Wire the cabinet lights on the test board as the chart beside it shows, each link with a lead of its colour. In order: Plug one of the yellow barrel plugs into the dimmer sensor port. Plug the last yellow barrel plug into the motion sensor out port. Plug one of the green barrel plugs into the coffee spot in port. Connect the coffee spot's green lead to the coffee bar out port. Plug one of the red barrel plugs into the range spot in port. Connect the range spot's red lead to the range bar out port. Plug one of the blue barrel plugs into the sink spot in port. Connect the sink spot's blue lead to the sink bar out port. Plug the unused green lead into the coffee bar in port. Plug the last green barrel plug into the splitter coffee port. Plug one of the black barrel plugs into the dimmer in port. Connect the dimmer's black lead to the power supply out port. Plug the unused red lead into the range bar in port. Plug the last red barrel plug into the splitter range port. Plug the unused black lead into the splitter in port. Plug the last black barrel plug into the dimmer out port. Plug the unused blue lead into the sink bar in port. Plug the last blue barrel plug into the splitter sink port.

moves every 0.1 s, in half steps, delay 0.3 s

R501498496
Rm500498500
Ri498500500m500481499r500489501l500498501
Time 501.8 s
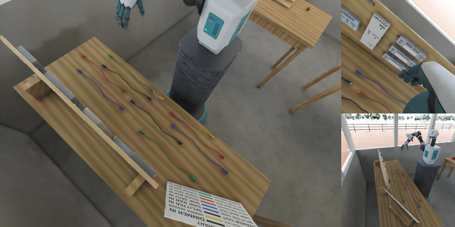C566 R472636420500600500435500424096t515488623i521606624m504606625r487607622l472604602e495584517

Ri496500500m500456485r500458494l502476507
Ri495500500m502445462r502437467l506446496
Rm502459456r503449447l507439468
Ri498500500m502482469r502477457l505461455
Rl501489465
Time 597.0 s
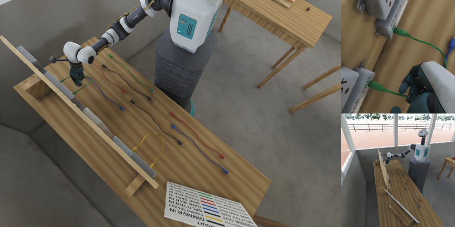C566 R390720381518574435434558548012t517528606i517567607m506543574r490540566l478539559e445687465

R567464525506484522500
R547474516504488514500
R531484509502494508500
R514492503
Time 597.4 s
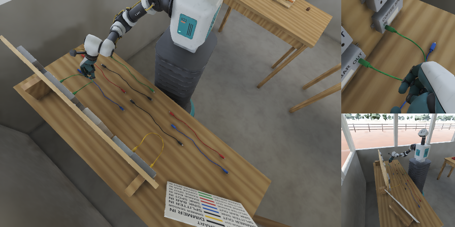C566 R407711388511581442420542543012t517528606i517567607m506543574r490540566l478539559e448687478

hold
R502498496500498500500
R502498496
hold
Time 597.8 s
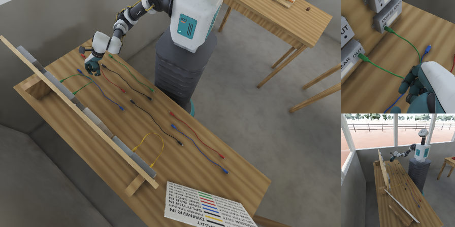C566 R411710390509582443417538541012t517528606i517567607m506543574r490540566l478539559e449686481

B495497500
B486491501
B478486501
B472482501
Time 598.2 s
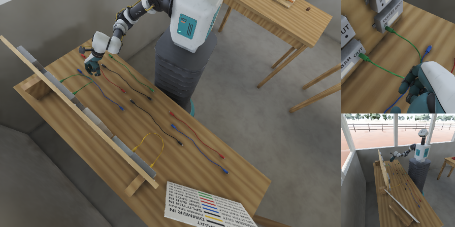C566 R411710390510582443417538541012t517528606i517567607m506543574r490540566l478539559e449686482

B468480501
B469480501
B475484501
B483489501
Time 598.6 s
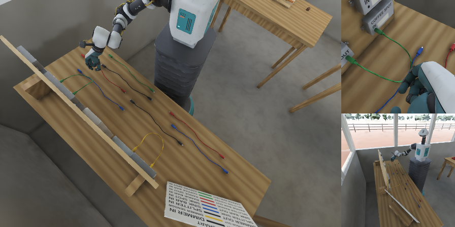C566 R409710404510582443417538541012t517528606i517567607m506543574r490540566l478539559e447685496

B492495500
hold
hold
hold
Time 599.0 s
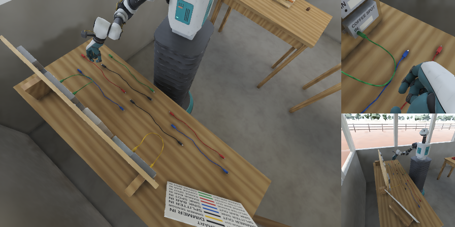C566 R408709414510581443417538540012t517528606i517567607m506543574r490540566l478539559e447687503

hold
hold
hold
hold
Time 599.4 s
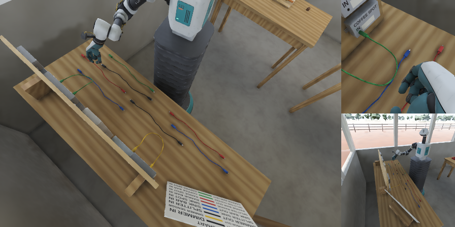C566 R409710412510582443417538540012t517528606i517567607m506543574r490540566l478539559e446686504

hold
hold
R504500495501496502500
R509504495501492502500
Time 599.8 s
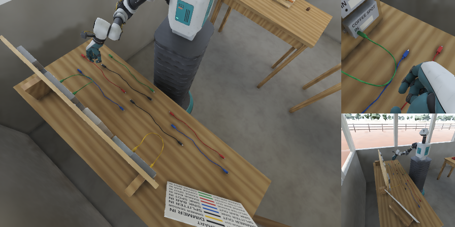C566 R408710413510582443417538540012t517528606i517567607m506543574r490540566l478539559e446686504

R516510492502484503500
R523516488504476507500
R528520485503470510500
R531522481503468510500
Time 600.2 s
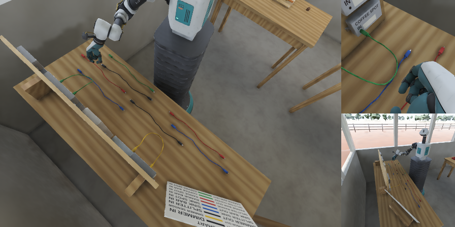C566 R410711412512582444414537535012t517528606i517567607m506543574r490540566l478539559e448688504

R532522483503466510500
R532524483502466511500
R530524484502466511500
R532524483502466511500
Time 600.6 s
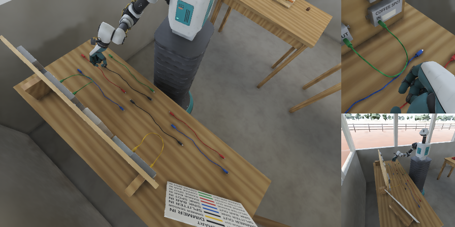C566 R416716409519585451406530515012t517528606i517567607m506543574r490540566l478539559e457695501

R532524483499464510500
R532522483499466510500
R533522485499466510500
R533524485497466511500
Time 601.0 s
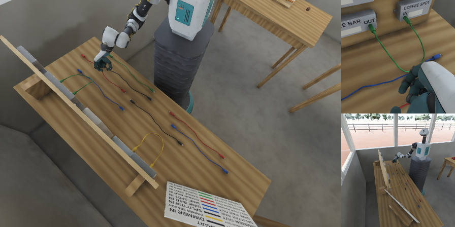C566 R423722406525587457403522489012t517528606i517567607m506543574r490540566l478539559e466700501

R533524485497466511500
R532524483496466509500
R532522483496466509500
R533522485496466509500
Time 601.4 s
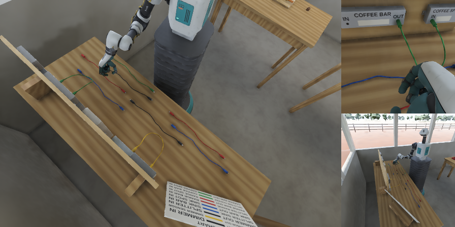C566 R430727404528589463408514465012t517528606i517567607m506543574r490540566l478539559e473703501

R533524485495466510500
R531524486494466509500
R528520485495468508500
R523516488496474505500
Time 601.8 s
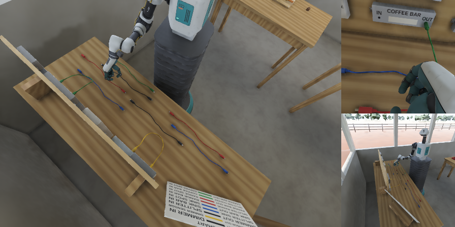C566 R437733401530589467419506442012t517528606i517567607m506543574r490540566l478539559e478704501

R517512490496482505500
R510506494498488504500
R507502496
hold
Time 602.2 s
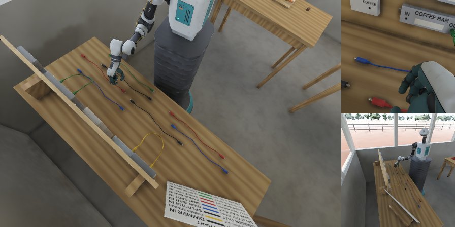C566 R441737398532590471432501427012t517528606i517567607m506543574r490540566l478539559e480705501

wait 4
R501498497
hold
hold
hold
R504504495
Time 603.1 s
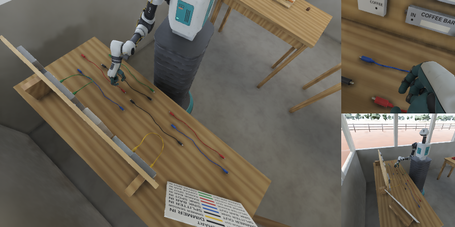C566 R442738398533590471434500425012t517528606i517567607m506543574r490540566l478539559e480705501

R505510490
R507520481500498500500
R512530474
R514536473500498500500
R513538476
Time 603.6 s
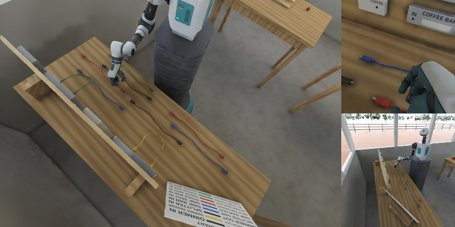C566 R443740397533590471434500425012t517528606i517567607m506543574r490540566l478539559e483707498

R508536483
R504530491
R502526496
R502520499
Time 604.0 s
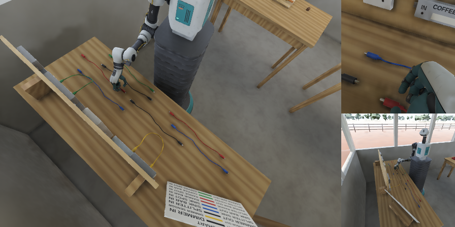C566 R445748391533590472435500424012t517528606i517567607m506543574r490540566l478539559e489709491

R502512499
R502506499
R502504499
hold
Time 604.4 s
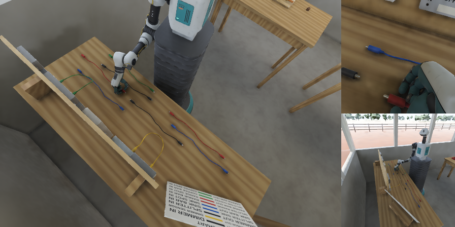C566 R445753391533590471435500424012t517528606i517567607m506543574r490540566l478539559e490709490

Ri500500501
hold
Rt500504501i501496501
hold
Ri500495500
Rt499503500i500495500
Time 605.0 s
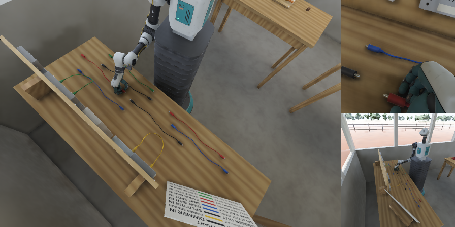C566 R445754391533590471435500424012t518528606i518566607m506543574r490540566l478539559e490709490

Ri500495500
Rt499502500i500495500
R503504501t499503500i500495500
Rt499500499i500499499
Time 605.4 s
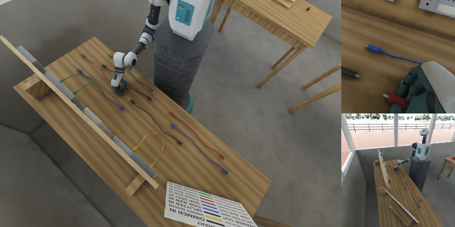C566 R445754391533590471435500424005t518532606i518561608m506543574r490540566l478539559e490709490

Rt500504498i501496498m500500498r500500498l501500498
Rt500507496i501493495m500500497r500500497
Rt500508497m500500497l501501497
Rt500508497i501492497m500500497r500500497
